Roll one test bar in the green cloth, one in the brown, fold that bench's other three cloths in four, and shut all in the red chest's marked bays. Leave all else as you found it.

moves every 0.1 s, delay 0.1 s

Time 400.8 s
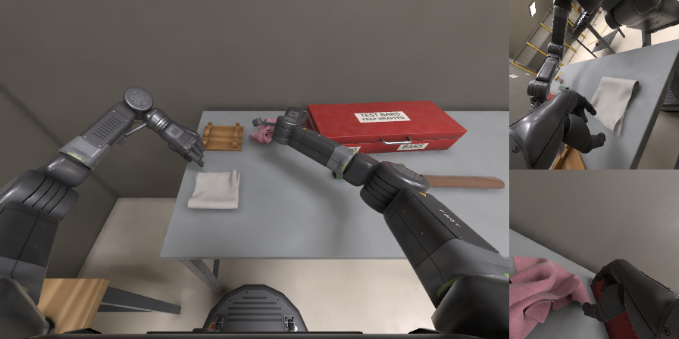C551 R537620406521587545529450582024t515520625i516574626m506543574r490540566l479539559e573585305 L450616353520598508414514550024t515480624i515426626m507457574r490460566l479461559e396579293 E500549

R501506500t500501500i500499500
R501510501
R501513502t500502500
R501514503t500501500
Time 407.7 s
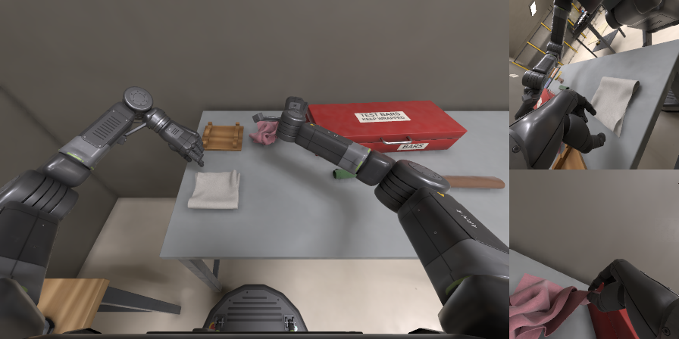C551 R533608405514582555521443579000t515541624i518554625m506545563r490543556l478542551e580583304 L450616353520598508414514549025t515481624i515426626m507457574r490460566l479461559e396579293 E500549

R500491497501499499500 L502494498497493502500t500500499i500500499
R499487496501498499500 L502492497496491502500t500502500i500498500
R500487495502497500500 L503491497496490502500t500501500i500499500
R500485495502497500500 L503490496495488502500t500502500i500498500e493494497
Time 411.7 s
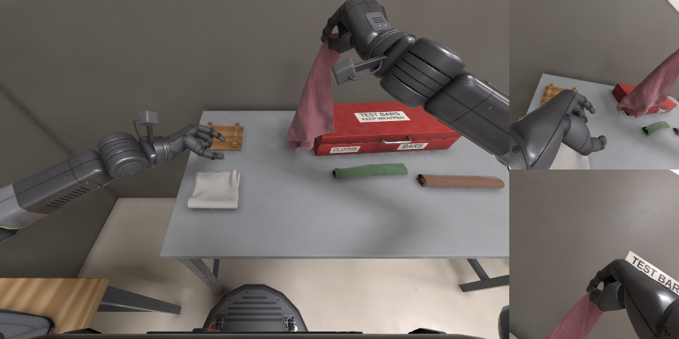C550 R540534370478553582486415551000t512544623i522551625m506545563r490543556l478542551e619557283 L476590344586551508508502400032t515485624i515421625m507457574r490460566l479461559e374576269 E500549

R505488488502497501500 L508499498500488492500
R504490490502498501500 L507499498500490493500
R503491491502498501500 L506499499501491495500
R502493494 L505499499501493496500e509515500
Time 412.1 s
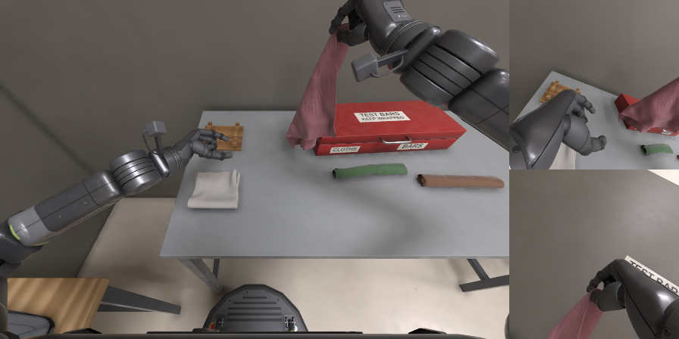C550 R541529365474551582485414548000t512544623i522551625m506545563r490543556l478542551e622556279 L480590344588541523525500403032t515485624i515421625m507457574r490460566l479461559e378588267 E500549

R501495496 L503499499500495497500
R500497497500499500500
hold
hold
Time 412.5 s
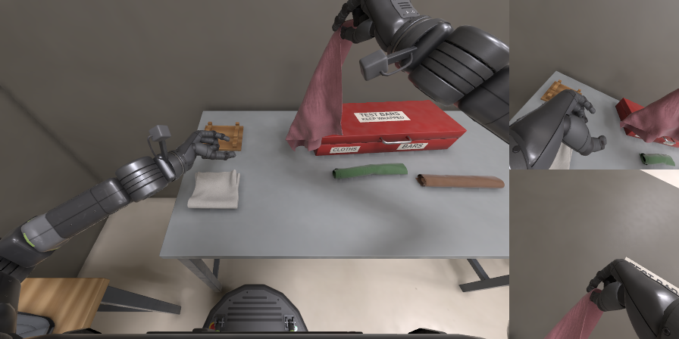C550 R542528364473550582485413548000t511544623i522551625m506545563r490543556l478542551e623555278 L481589344588538529531500405032t515485624i515421625m507457574r490460566l479461559e381593267 E500549

hold
hold
hold
R499500500 L501499500
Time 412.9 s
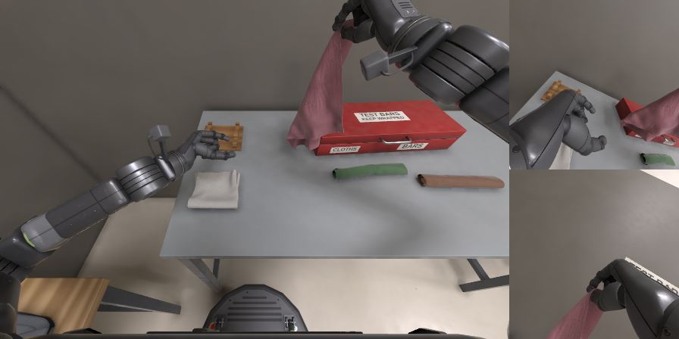C550 R542528364473550582485413548000t511544623i522551625m506545563r490543556l478542551e623555278 L481589344588538529531500405032t515485624i515421625m507457574r490460566l479461559e381593267 E500549

hold
hold
hold
hold
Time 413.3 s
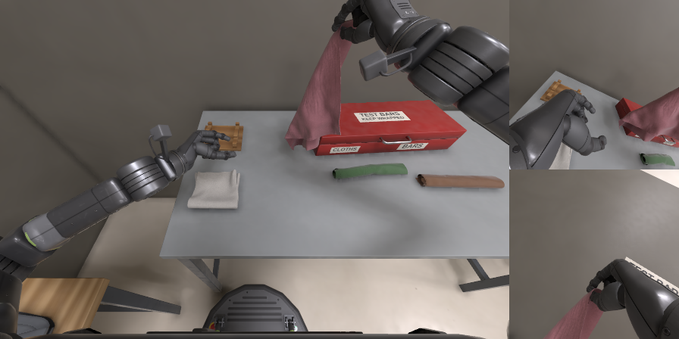C550 R542528364473550582485413548000t511544623i522551625m506545563r490543556l478542551e623555278 L481589344588538529531500405032t515485624i515421625m507457574r490460566l479461559e381593268 E500549

hold
hold
hold
hold
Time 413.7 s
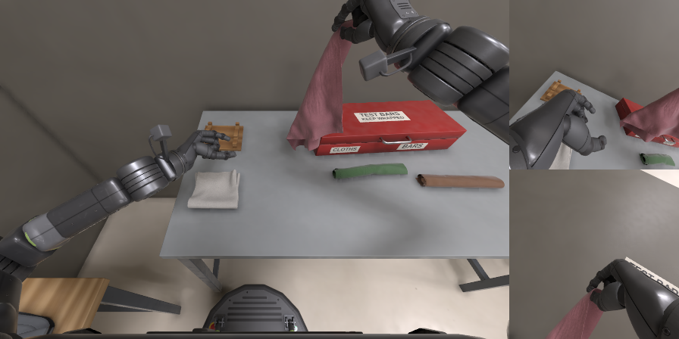C550 R542528364473550582485413548000t511545623i522551625m506545563r490543556l478542551e623555278 L481589344588538529531500405032t515485624i515421625m507457574r490460566l479461559e381593268 E500549

hold
hold
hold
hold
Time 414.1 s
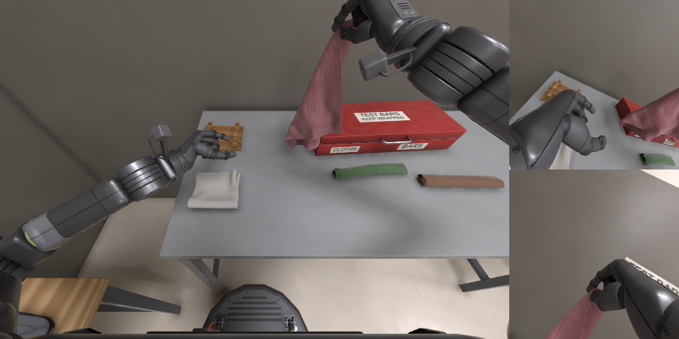C550 R542528364473550582485413548000t511545623i522551625m506545563r490543556l478542551e623555278 L481589344588538529531500405032t515485624i515421625m507457574r490460566l479461559e381593268 E500549

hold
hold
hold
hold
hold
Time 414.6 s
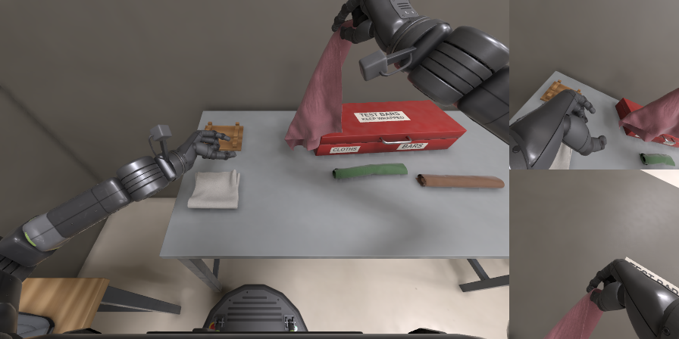C550 R542528364473550582485413548000t511545623i522551625m506545563r490543556l478542551e623555278 L481589344588538529531500405032t515485624i515421625m507457574r490460566l479461559e381593268 E500549

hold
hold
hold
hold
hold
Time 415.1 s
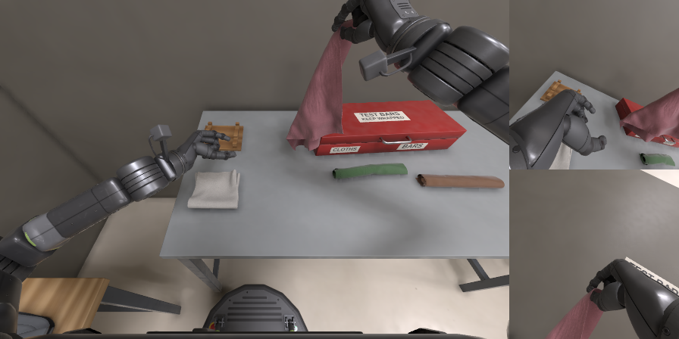C550 R542528364473550582485413548000t511545623i522551625m506545563r490543556l478542551e623555278 L481589344588538529531500405032t515485624i515421625m507457574r490460566l479461559e381593268 E500549

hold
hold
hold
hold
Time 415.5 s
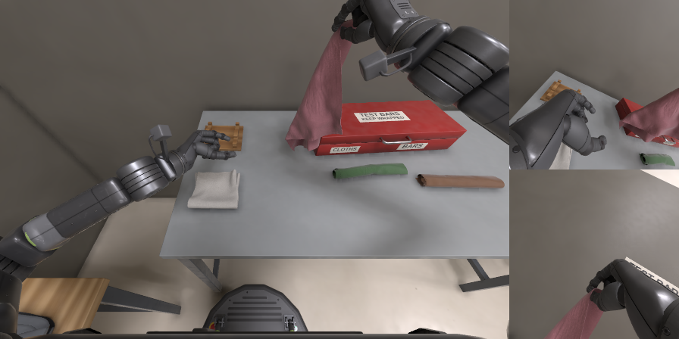C550 R542528364473550582485413548000t511545623i522551625m506545563r490543556l478542551e623555278 L481589344588538529531500405032t515485624i515421625m507457574r490460566l479461559e381593268 E500549

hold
R499499499500502500500 L500499499501499500500
R497499500500503499500 L501499498501498499500
R494499502500506499500 L502498497500497499500
R492499503500508498500 L503498496500496499500
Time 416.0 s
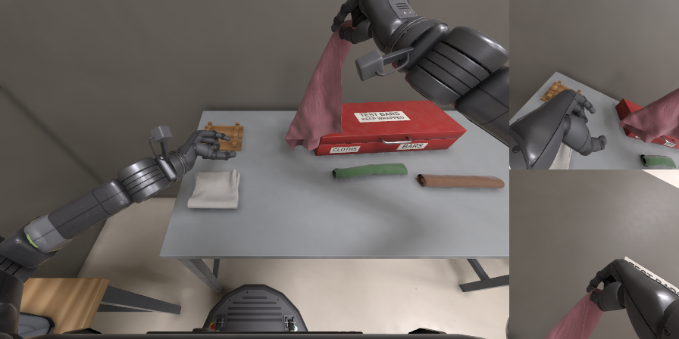C550 R541528364475550583485414548000t511545623i522551625m506545563r490543556l478542551e622555279 L481589344588537530532500405032t515485624i515421625m507457574r490460566l479461559e382594267 E500549

R490499503499510498500 L504498496501494498500
R489499504498513498500 L504497495501493498500
R487499505498515497500e472492530 L505496494501492498500
R485499506499516497500e467490531 L505496493501491498500
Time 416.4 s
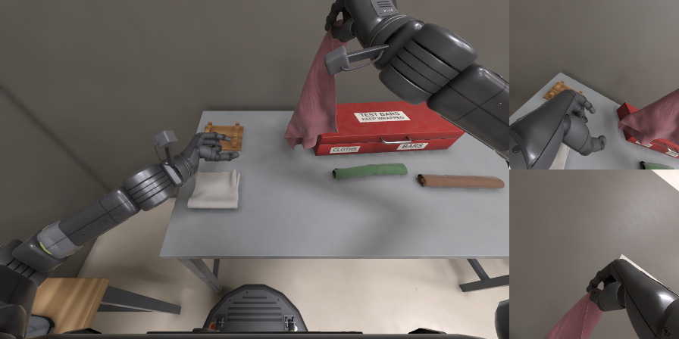C550 R538528366489552585491415551000t511545622i522551625m506545563r490543556l478542551e615555288 L483589342586535537540500408032t515485624i515421625m507457574r490460566l479461559e386599267 E500549

R484500507499517497500e462488531 L506496493501490497500
R484500507498518497500 L507496493502490497500
R484499507497519497500 L507496493502490498500
R483499507497519496500 L508496492502489497500
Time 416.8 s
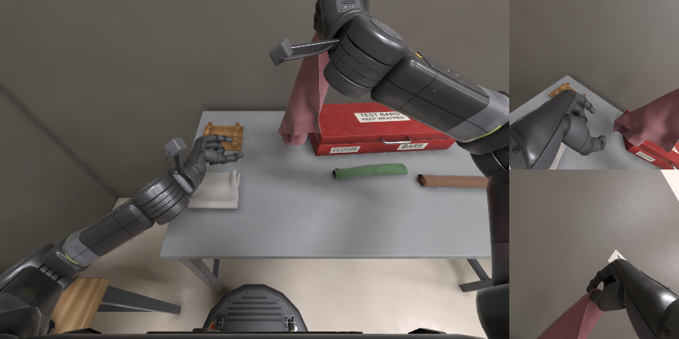C550 R533529369512554583500416555000t511545622i522551625m506545563r490543556l478542551e600550301 L485587340581531550553500415032t515485624i515421625m507457574r490460566l479461559e395608268 E500549

R483499507497519496500 L507496493502489497500
R484499507497518497500 L507496493502490498500e527515504
R485499507498517498500 L507496492502490498500e526512504
R486500507498517498500 L507495493502491498500
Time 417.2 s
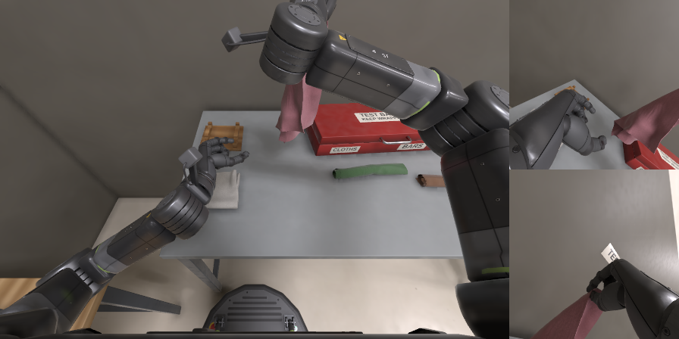C550 R526529372537557573512419557000t511545622i522551625m506545563r490543556l478542551e580545310 L488585338573526563565500424032t515485624i515421625m507457574r490460566l479461559e407616269 E500549

R487498506498515498500 L507496494502492498500
R487498505498512498500e458524507 L506497495502493499500
R490498504499510499500e456543506 L505497495501494499500
R494502504498510499500e460535502 L504498495501494499500
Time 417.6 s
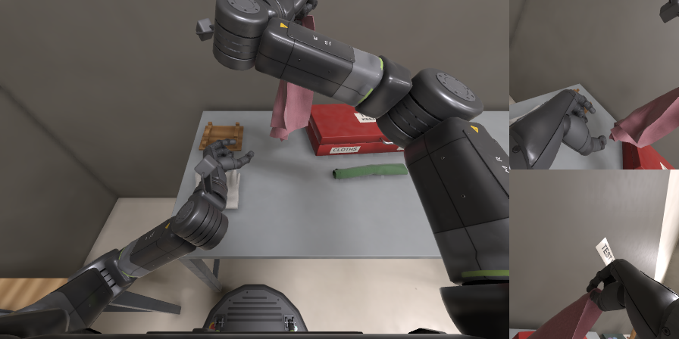C550 R521529375554558562522420556000t511546622i522551625m506545563r490543556l478542551e562546314 L490584336565523573574500433032t515485624i515421625m507457574r490460566l479461559e417620269 E500549

R497501503498507498500e474515500 L503498497501496499500
R498499500499505499500 L503498498501498500500
R500499499
L502499498500499500500
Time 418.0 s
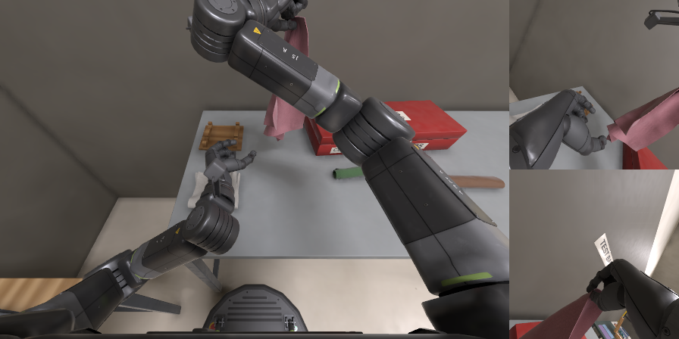C551 R519529376561559553528422555000t511546622i522551625m506545563r490543556l478542551e550554314 L491583335561521577578500438032t515485624i515421625m507457574r490460566l479461559e422622269 E500549

hold
L501499499
hold
hold
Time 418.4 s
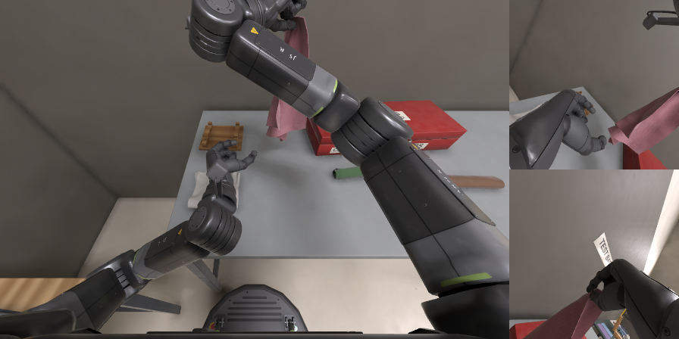C550 R519529376561559553528421555000t511546622i522551625m506545563r490543556l478542551e549554314 L491583335560521577579500439032t515485624i515421625m507457574r490460566l479461559e423622270 E500549

hold
R501498498
L501498498
hold
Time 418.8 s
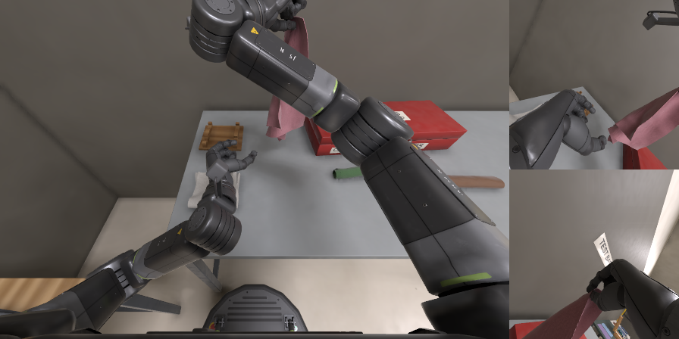C550 R519529376561559553528421555000t511546622i522551625m506545563r490543556l478542551e550554314 L491583335560521577579500439032t515485624i515421625m507457574r490460566l479461559e423622270 E500549

R501499498
hold
hold
hold
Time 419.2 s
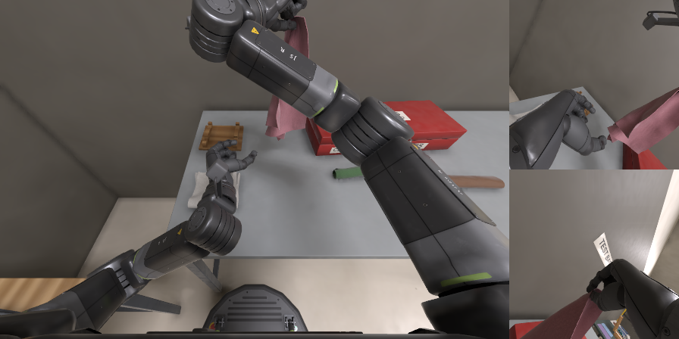C550 R519529376561559553528421555000t511546622i522551625m506545563r490543556l478542551e550554314 L491583335560521577579500439032t515485624i515421625m507457574r490460566l479461559e423622270 E500549

hold
hold
hold
hold
